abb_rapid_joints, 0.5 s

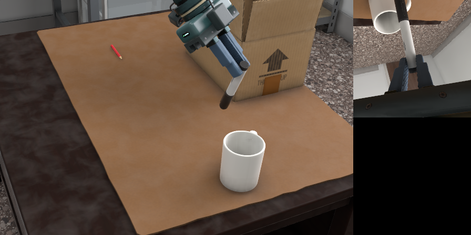R joints 16 79 59 23 3 -139, 662 -298 242, 44 -53 -72, 86 47 19, 15. Camera 177 -998 730, 37 72 -59, 90 -43 5
MoveAbsJ [15.6,79.1,59.0,23.1,3.3,-139.2], vmax, fine, tool0;
g_MoveTo 15.4;

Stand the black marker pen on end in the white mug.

MoveAbsJ [19.6,82.5,55.8,21.4,-7.0,-157.6], vmax, fine, tool0;
g_MoveTo 0.3;
